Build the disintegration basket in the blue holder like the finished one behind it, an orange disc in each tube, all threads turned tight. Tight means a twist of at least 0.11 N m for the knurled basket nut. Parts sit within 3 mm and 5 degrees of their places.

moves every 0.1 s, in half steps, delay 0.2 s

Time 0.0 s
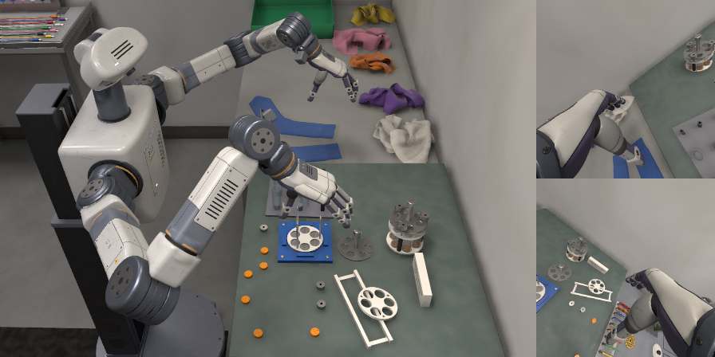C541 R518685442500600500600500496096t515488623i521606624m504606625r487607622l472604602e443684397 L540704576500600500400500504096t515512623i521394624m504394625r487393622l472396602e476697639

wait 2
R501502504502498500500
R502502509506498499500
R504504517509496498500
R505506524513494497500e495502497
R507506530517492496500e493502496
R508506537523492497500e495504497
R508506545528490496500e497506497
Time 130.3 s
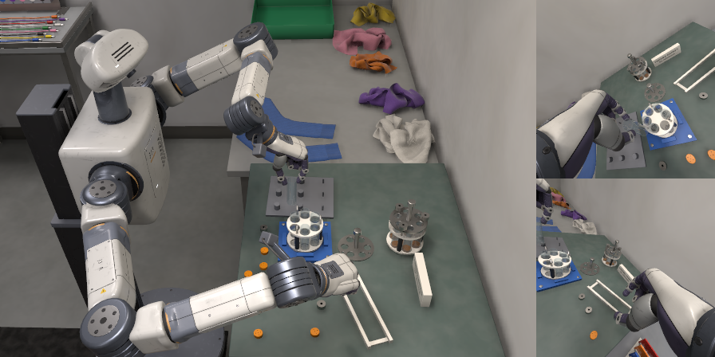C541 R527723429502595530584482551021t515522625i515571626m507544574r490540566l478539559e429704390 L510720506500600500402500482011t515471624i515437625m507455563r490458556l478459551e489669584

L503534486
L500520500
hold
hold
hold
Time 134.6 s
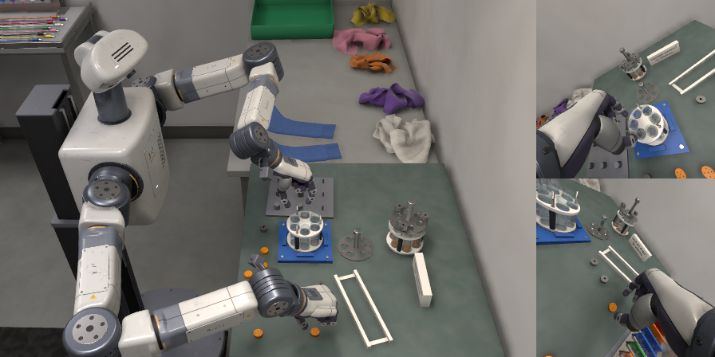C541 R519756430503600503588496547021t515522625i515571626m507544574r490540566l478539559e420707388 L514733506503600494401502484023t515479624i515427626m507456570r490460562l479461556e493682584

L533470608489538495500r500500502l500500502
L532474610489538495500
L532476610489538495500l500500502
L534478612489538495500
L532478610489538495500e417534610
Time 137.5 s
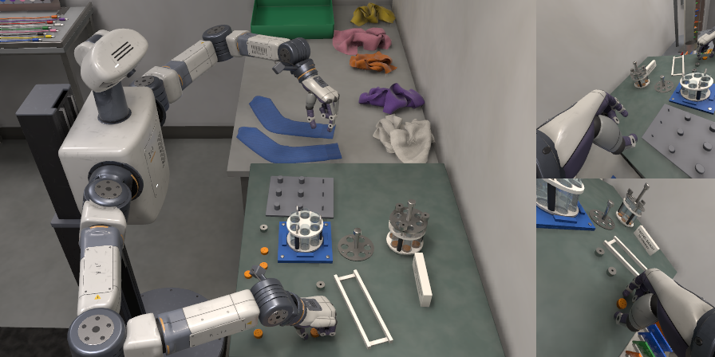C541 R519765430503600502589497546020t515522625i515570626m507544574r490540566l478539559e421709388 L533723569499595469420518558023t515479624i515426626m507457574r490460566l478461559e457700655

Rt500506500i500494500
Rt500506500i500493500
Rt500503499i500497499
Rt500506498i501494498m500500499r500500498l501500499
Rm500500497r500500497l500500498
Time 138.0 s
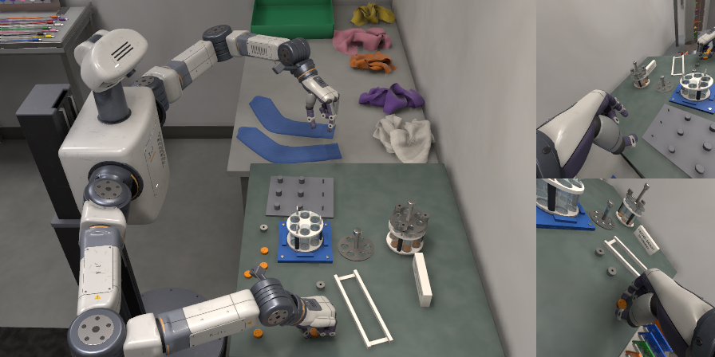C541 R519765430503600502589497546009t515529625i515562626m507544574r490540566l478539559e421709388 L532723569499595469420518558023t515479624i515426626m507457574r490460566l478461559e457700655

Rt500508498i501493498l500500497
Rm500500497r500500497
hold
Rm500500498r500501498l501501498
R502498500
R502482502
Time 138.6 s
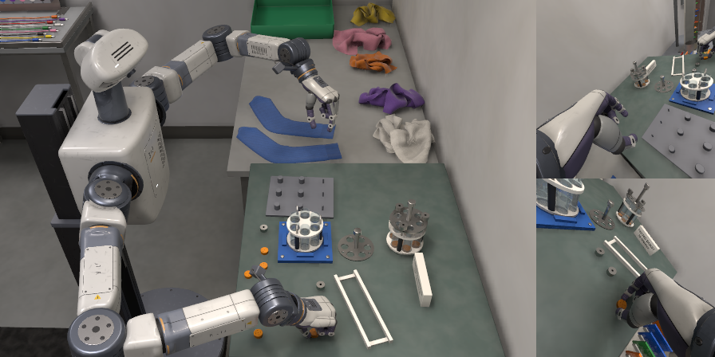C541 R519765430503600502589497546008t515530625i515561626m507544570r490540562l478540556e421709388 L533723569499595469420518558023t515479624i515426626m507457574r490460566l478461559e457700655

R500462508
R496442528
R492432554
R490434578
R491442594e537490507
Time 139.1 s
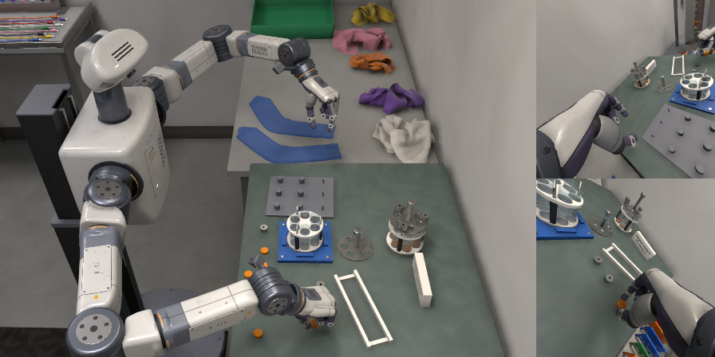C541 R519757434503600502589496546008t514530625i515561626m507544569r490541561l479541555e421708388 L533723569499595469420518558023t515479624i515426626m507457574r490460566l478461559e457700655

R489454602
R488458606
R486464608
R488464608
R488468608e577488530
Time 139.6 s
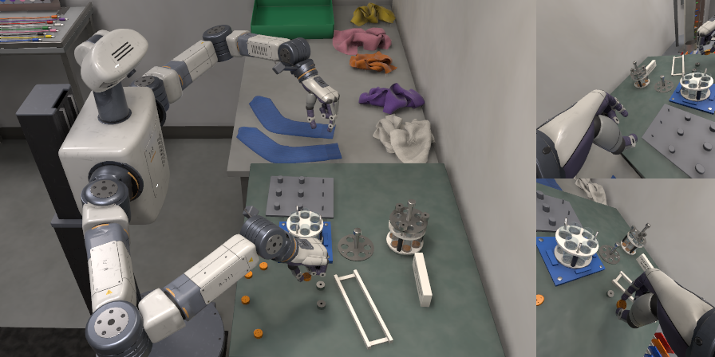C541 R516744457503600502589496546008t514530625i515561626m507544569r490541561l479541555e430706390 L533723569498595469420517558023t515479624i515426626m507457574r490460566l478461559e457700655

R488466608
R488470608
R486476606
R489492592
R492510572
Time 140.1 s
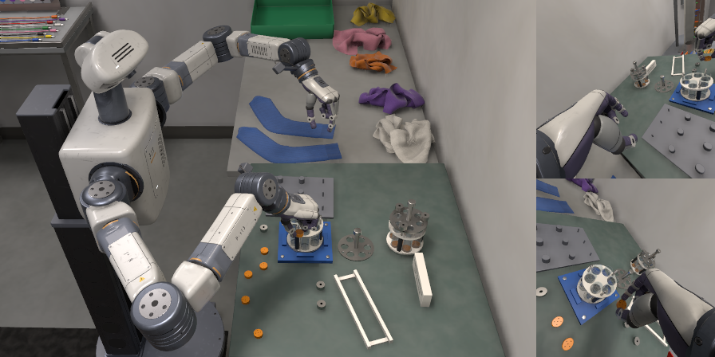C541 R513736484503600502589497546008t514530625i515561626m507544569r490541561l479541555e449704398 L533723569498595469420517558023t515479624i515426626m507457574r490460566l478461559e457700655

R495524542
R496528518
R500520502
Rt502508499m500500499
hold
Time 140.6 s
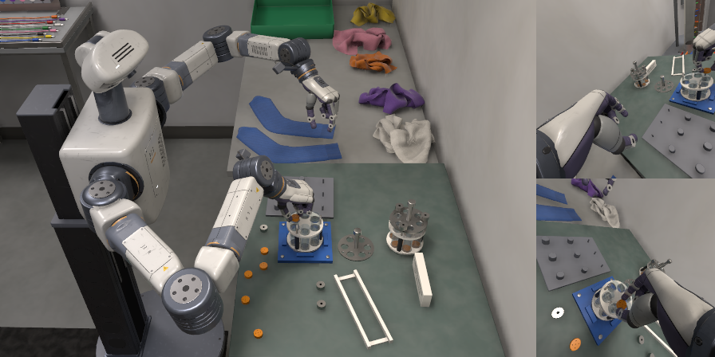C541 R511739497503600502589497546008t514530625i515561626m507544569r490541561l479541555e461705406 L533723569499595469420517558023t515479624i515426626m507457574r490460566l478461559e457700655

hold
hold
hold
hold
R500502498
R498508500
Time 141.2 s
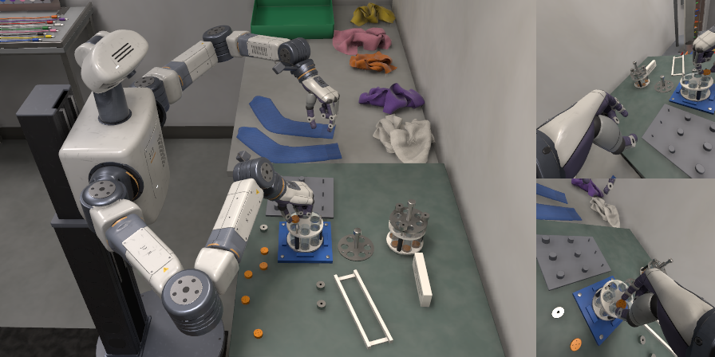C541 R511740497503600502589497546008t516530625i515561626m507544568r490541561l479541555e460705406 L533723569499595469420518558023t515479624i515426626m507457574r490460566l478461559e457700655

R498512500
R498512500
R500510498t500507498
hold
R500502500
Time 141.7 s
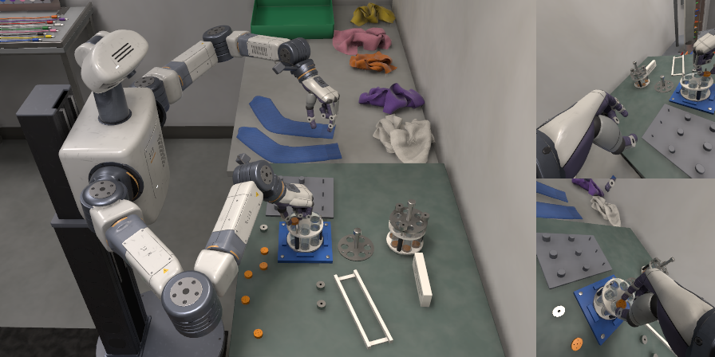C541 R511742497503600502589497546008t516530625i515561626m507544568r490541561l479541555e460706406 L533723569499595469420518558023t515479624i515426626m507457574r490460566l478461559e457700655

hold
hold
Rt500504499i501497499
Rt500500501i500499500
Rt500498500i500502500
Rt500496500i499504500
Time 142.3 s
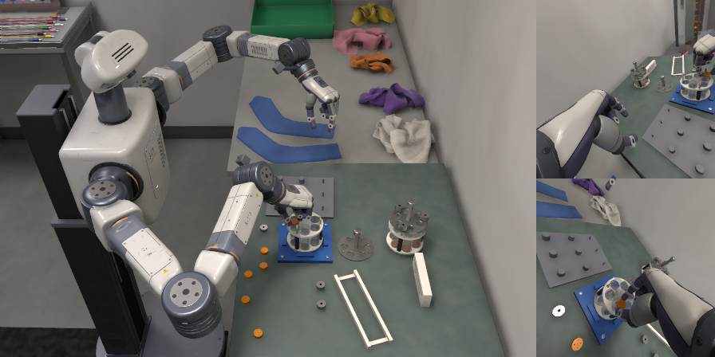C541 R511742497503600502589497546008t515530625i516561626m507544568r490541561l479541555e460707406 L533723569499595469420518558023t515479624i515426626m507457574r490460566l478461559e457700655

Rt500491499i499511500m500500502r500500501l500500501
Rt500493499m500499503r500500502l500499502
Rt500496499i500506499m500499504l500498503
Rt500500499r500500502l500499503
Rt500501500m499500502r500500502
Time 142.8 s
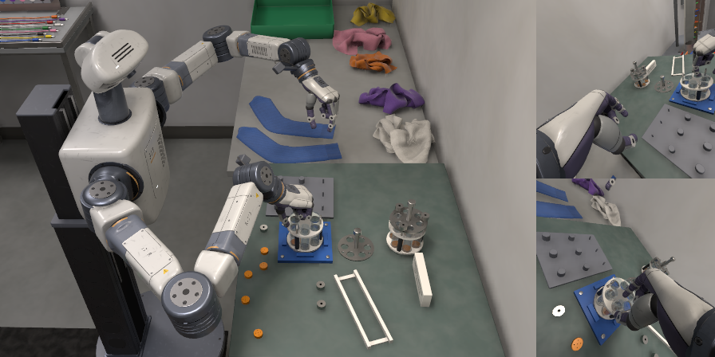C541 R511742497503600502589497546021t515521625i515571626m507543571r490541562l479540556e460707406 L533723569499595469420518558023t515479624i515426626m507457574r490460566l478461559e457700655

Rm499501502r500500502l500500502
R500494500
R500486500r500499501
R498474500500498500500r500499501
R496466499500494500500
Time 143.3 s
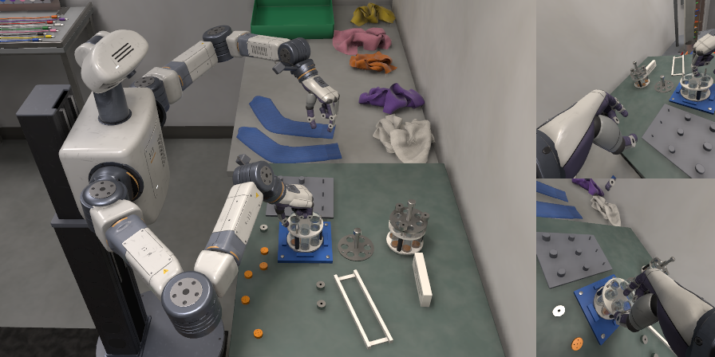C541 R511741497503600502589497546021t515522624i515572625m506544574r490541565l478539560e460706406 L533723569499595469420518558023t515479624i515426626m507457574r490460566l478461559e457700655

R484470496500488500500e488482491
R465488492500480500500e476492480
R445514489500472500500e458504468 L500500500
R433538487500464500500
R433556487500462500500
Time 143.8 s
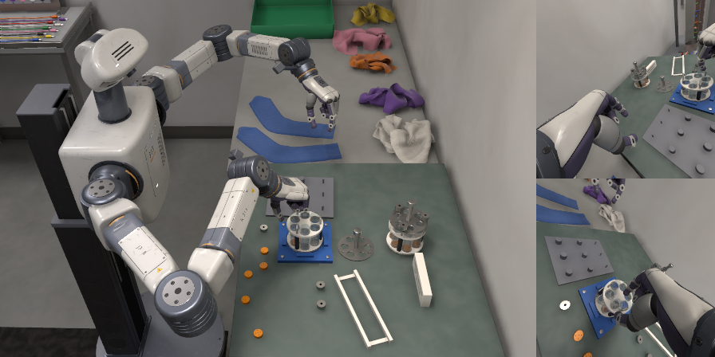C541 R506736496503600502584497555021t515522624i515572625m506544574r490540566l478539560e458703404 L533723569499595469420518558023t515479624i515426626m507457574r490460566l478461559e457699655

R440568486500460500500
R451574489500460500500
R467574492500464502500
R482562498500474502500
R494548499500486500500
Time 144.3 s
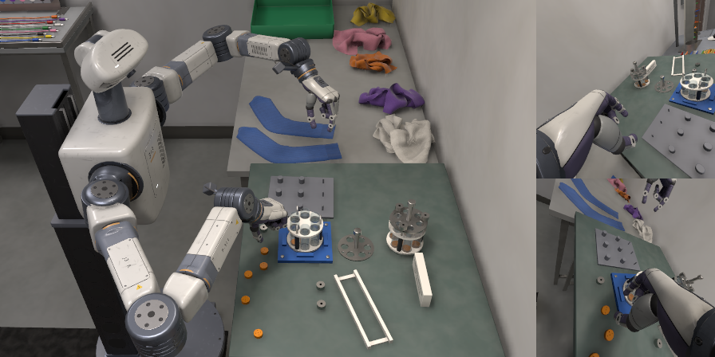C541 R492751493503600502561496579021t515522624i515572625m506544574r490540566l478539560e445709396 L533723569499595469420518558023t515479624i515426626m507457574r490460566l478461559e457700655

R500530500500494500500
hold
hold
R500500500
hold
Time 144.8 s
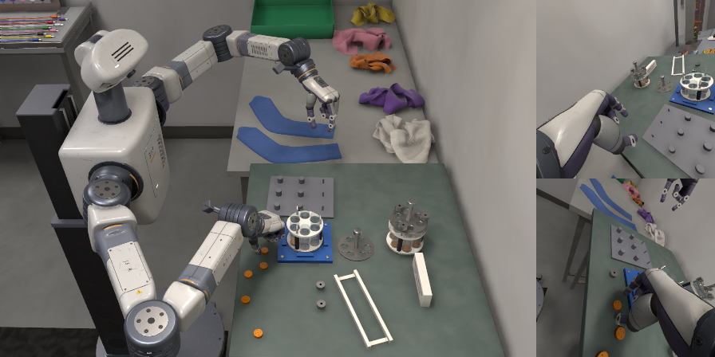C541 R490760492502600503554497584021t515522624i515572625m506544574r490540566l478539560e442713395 L533723569499595469420518558023t515479624i515426626m507457574r490460566l478461559e457700655

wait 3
R500512500
R500524500
R500528500
R502522502
hold
R500504500
hold
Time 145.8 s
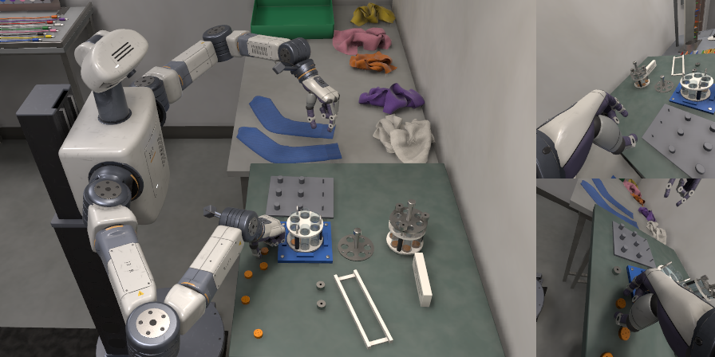C541 R490765492502600503554497584021t515522624i515572625m506544574r490540566l478539560e442715396 L533723569499595469420518558023t515479624i515426626m507457574r490460566l478461559e457700655

hold
Rt500505500i500496500
hold
Rt500505500
Rt500505500i500496500
Rt500505500
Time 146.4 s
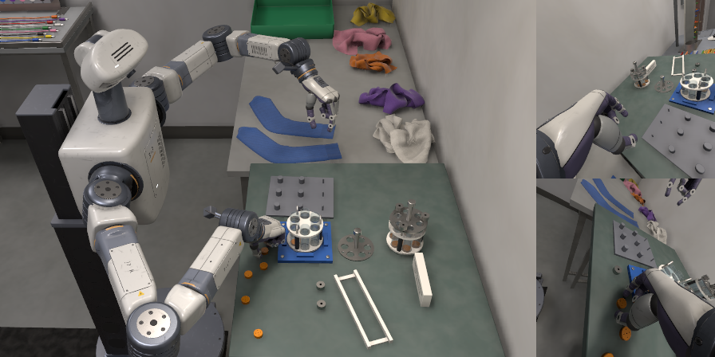C541 R490765492502600502554497584017t515525625i515569625m506544574r490540566l478539560e442715396 L533723569499595469420518558023t515479624i515426626m507457574r490460566l478461559e457700655

Rt500506499i500496500
Rt500506499i500496500
Rt500505500i500496500
Ri500496500
Rt500500499i500499500
Rt500503499i500497499m500500498r500501498l501500498
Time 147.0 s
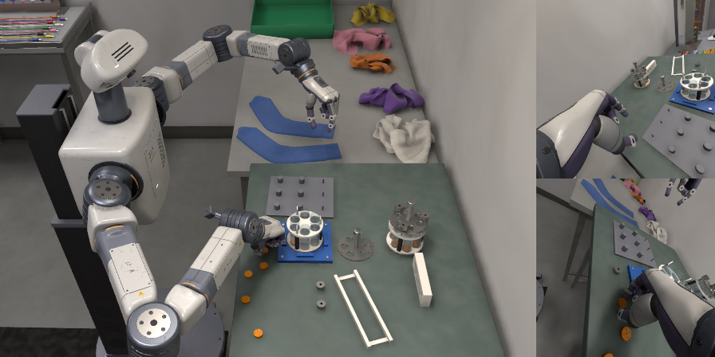C541 R490765492502600502554497584008t515531625i515564625m506544574r490540566l478539560e442715396 L533723569499595469420518558023t515479624i515426626m507457574r490460566l478461559e457700655

Rm500500497r500500497
Rt500505499i500495499r500500497l501500497
Rm500500497r500500497
Rm500500497l500501498
Rr500501498
Rl500501499
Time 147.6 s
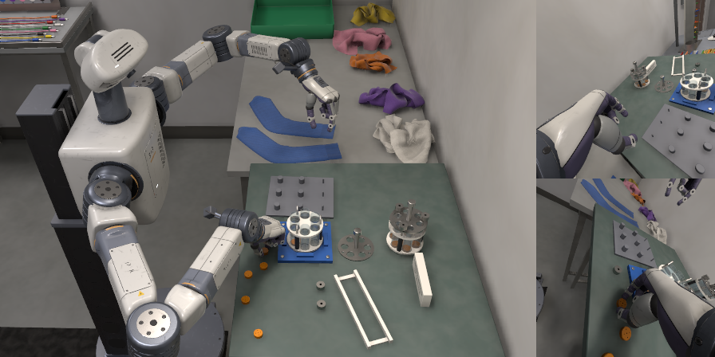C541 R490765492502600502554497584008t515531624i515563625m506544569r490540562l479540556e442715396 L533723569499595469420518558023t515479624i515426626m507457574r490460566l478461559e457700655

R500498500
R500482500500502500500
R504460501500506500500e504480499
R511432505500514500500e512472501
R521414509500524498500e524468510
R540406515500530500500e543466518
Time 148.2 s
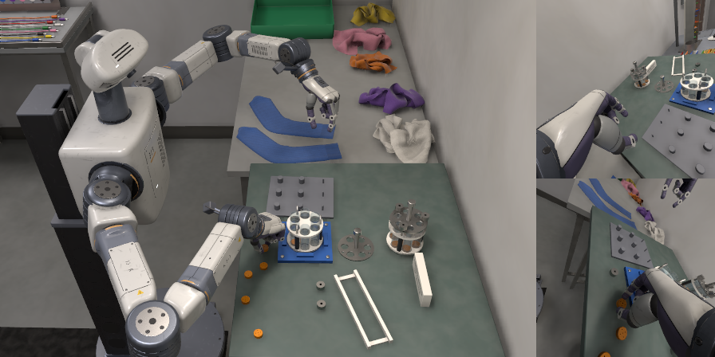C541 R491760492502600502556497583007t515531624i515563625m506544569r490541561l479540555e443714396 L533723569499595469420518558023t515479624i515426626m507457574r490460566l478461559e457700655

R559410520500532500500
R579420524500532500500
R588434528500532500500
R596452530500530500500
R594468530500530500500
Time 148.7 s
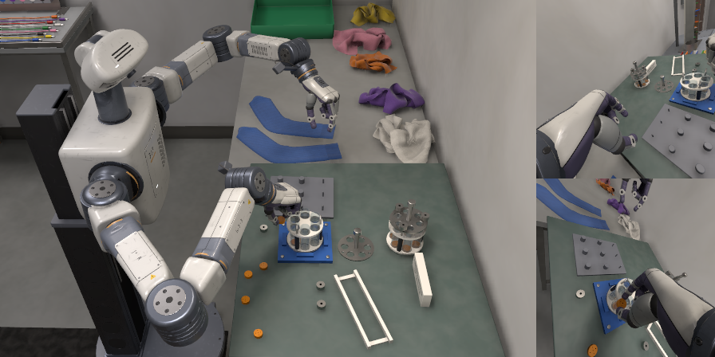C541 R504739497503600502575497566007t515531624i515563625m506544569r490541561l479540555e454706401 L533723569498595469420517558023t515479624i515426626m507457574r490460566l478461559e457700655

R581498525500526498500e550492548
R557524519500522498500e535500537
R531538509500514498500
R510534502500508500500
R500520500
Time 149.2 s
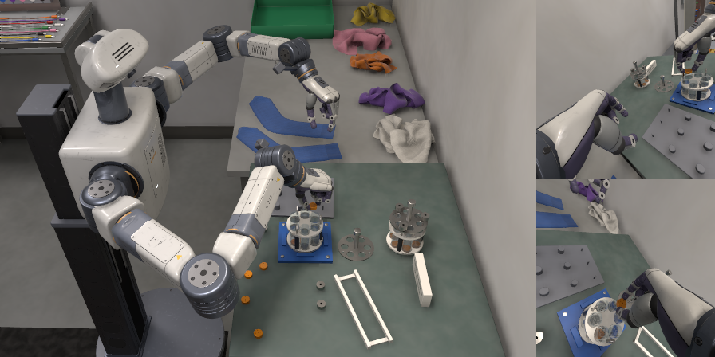C541 R523736503503600502588497547007t515531624i515563625m506544569r490541561l479540555e468703414 L533723569498595469420517558023t515479624i515426626m507457574r490460566l478461559e457700655

R500508500
hold
hold
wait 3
R498502500
R498508500
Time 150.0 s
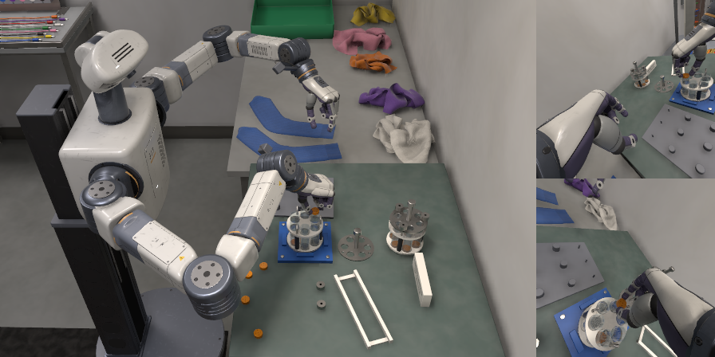C541 R524740503503600502589497546007t515531624i515563625m506544569r490541561l479540555e469705414 L533723569499595469420518558023t515479624i515426626m507457574r490460566l478461559e457700655

R500512500
R500512500
R500510500
R500508500
hold
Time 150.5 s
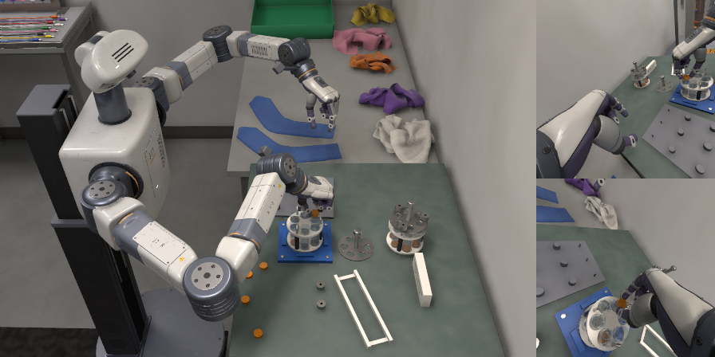C541 R524742503503600502589497546007t515531624i515563625m506544569r490541561l479540555e469705414 L533723569499595469420518558023t515479624i515426626m507457574r490460566l478461559e457700655

hold
hold
Rt500503499i501498499
Rt500501500i500499500
Rt500498500i500502500
Rt500496500i499504500
